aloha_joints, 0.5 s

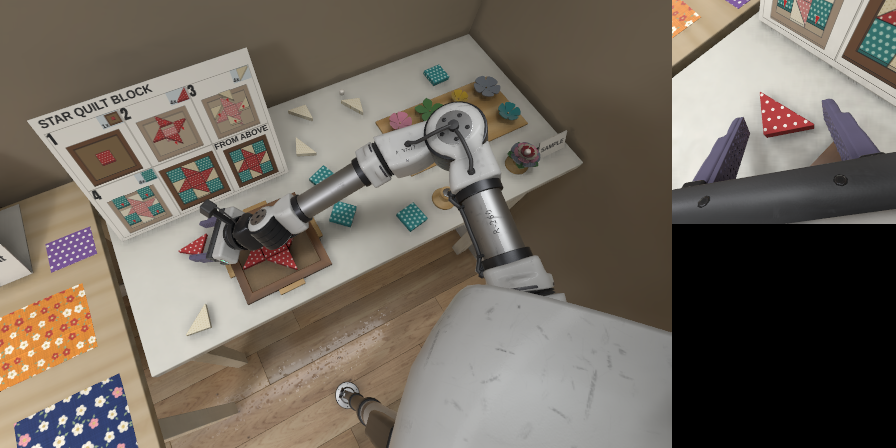R joints -27 100 -116 106 -147 27 76, 328 629 36, -15 77 -62, 98 19 0, 71. Torso joints 614. Base. Camera 143 273 814, 38 10 -92, 32 -95 3
[-0.475, 1.739, -2.027, 1.858, -2.572, 0.473, 1.328, 0.65, 0.614, 0.000, 0.000, 0.000]

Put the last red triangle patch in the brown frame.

[-0.475, 1.702, -2.028, 1.846, -2.598, 0.481, 1.319, 0.50, 0.614, 0.000, 0.000, 0.000]
